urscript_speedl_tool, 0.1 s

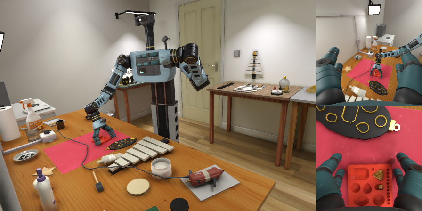R -382 545 1129, 35 90 -27, -62 0 -79, 105, tips 19 -60 131, 19 60 131, -19 61 131, -19 -62 131. L -68 56 946, -94 7 33, 34 3 94, 112, tips 19 66 131, 19 -66 131, -19 -66 131, -19 66 131. Base. Camera 568, -2 29 96, 100 7 0

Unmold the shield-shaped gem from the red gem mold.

speedl(in_tool([0.013, 0.005, 0.007, 0.00, 0.00, 0.00]), a=5) # right
rq_move(17) # right
set_thumb([0.000, 0.000, 0.000]) # right
set_index([0.000, 0.000, 0.000]) # right
set_middle([0.000, 0.000, 0.000]) # right
set_ring([0.000, 0.013, 0.004]) # right
speedl(in_tool([-0.001, -0.001, -0.003, 0.00, 0.00, 0.00]), a=5) # left
rq_move(0) # left
set_thumb([0.000, 0.000, 0.000]) # left
set_index([0.000, 0.000, 0.000]) # left
set_middle([0.000, 0.000, 0.000]) # left
set_ring([0.000, 0.000, 0.000]) # left
set_base([0.000, 0.000, 0.00])
